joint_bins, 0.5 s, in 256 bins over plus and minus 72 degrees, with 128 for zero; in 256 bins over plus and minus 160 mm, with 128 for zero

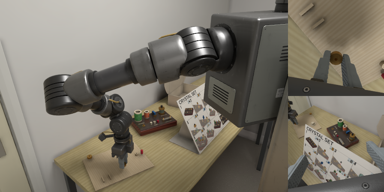R joints 53 52 -38 123 -64 5 -111, 493 -161 401, 25 80 -54, 97 -21 14, 110. L joints 45 69 -88 115 -57 -32 0, 303 431 59, 2 3 -100, 81 -59 0, 22. Torso joints 891. Base. Camera -420 532 709, 87 -25 -42, -29 -96 -3

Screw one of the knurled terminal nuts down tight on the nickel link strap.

128 128 128 128 128 128 128 255 142 108 131 121 109 122 114 38 128 128 128 128
